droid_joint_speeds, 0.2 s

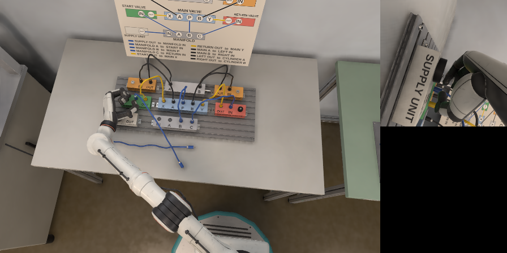R joints -55 64 51 -105 66 17, 740 530 71, 67 -64 -37, 70 72 3, 8, tips 24 46 155, 25 87 157, 9 62 101, -14 58 90, -31 57 81. Torso joints 469. Base. Camera 232 213 1230, 32 4 -95, 10 -99 0

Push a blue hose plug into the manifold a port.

[-0.10, -0.43, 0.52, 0.02, -0.22, 0.02, 0.94, 0.000, 0.000, 0.000, 0.000, 0.000, 0.000, -0.005, -0.001, 0.006, 0.000, -0.005, 0.005, 0.004, 0.001, 0.007, 0.000, 0.000, 0.000, 0.00]
